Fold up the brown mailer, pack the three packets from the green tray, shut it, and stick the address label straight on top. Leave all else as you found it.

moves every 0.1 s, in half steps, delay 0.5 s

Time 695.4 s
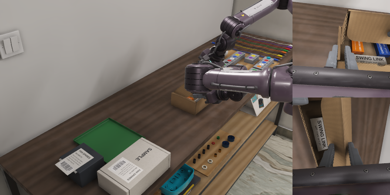C532 R561670564463587531434451557029e647579574 L552680536434544561567498574014e539613456

R508516493510500509503 L484488478501510497520e453506417
R507518491510500509500 L466466465508498493500e440526379
R507520491510500509500 L453456453512490487500e449532363
R509520490510498509505e495530504 L447454447514488486500e467524367
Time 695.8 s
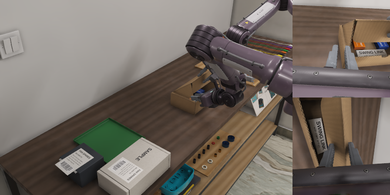C532 R563673562453579540441438552029e647580574 L549680531444544570577498563014e543584460

R512520492503500503500e499528504 L435452438517486483500e481520354
R514522491495500493514 L422452426518482479500e500520330
R516518490480500475500 L414462414519478476500e522526324
R517510488463500456508 L410474409522478473500e545536331
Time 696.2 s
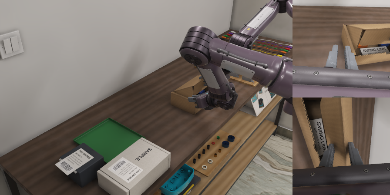C532 R565677562447572545446430547030e645583575 L545678525449545573580495560014e534584442

R517502488455500446500 L407484408522478473500e567552342
R517496488453500447500 L405490407522476473500e578558363
R515498488458500454500 L404498405520476474500e580546397
R512502492465500462500 L404500405520476474500
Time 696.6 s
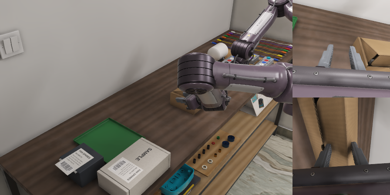C532 R567682560446570546447429546050e645587575 L530667511446543572571477567034e530589407

R511512494478500474500 L405502407522476473500
R509522495489500487503 L407504406520478474500e538506465
R509528495 L409508407520478474500e524498479
R508528497 L409510407520476474500
